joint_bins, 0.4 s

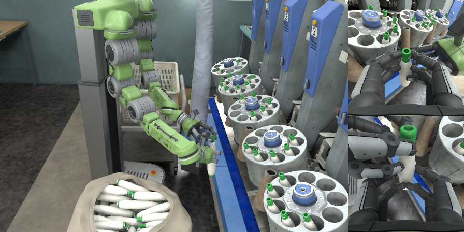R joints 42 -9 68 29 101 -130 26, 497 -307 792, 35 75 -57, 93 -32 15, 32, tips 18 -23 146, 18 25 146, -18 5 140, -18 -7 141. L joints -60 -15 60 46 113 39 -38, 493 -282 848, 82 -50 -27, -51 -86 3, 14, tips 18 15 146, 18 -15 145, -18 -19 146, -18 18 146. Torso joints 612. Base. Camera 464 -1323 1566, -12 86 -50, 99 15 3

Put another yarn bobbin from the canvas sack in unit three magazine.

128 128 128 128 128 128 128 67 128 113 133 128 151 136 128 133 130 128 121 131 128 128 128 128 128 128 128 0 128 125 127 128 133 126 128 134 125 128 122 125 128 128 128 128
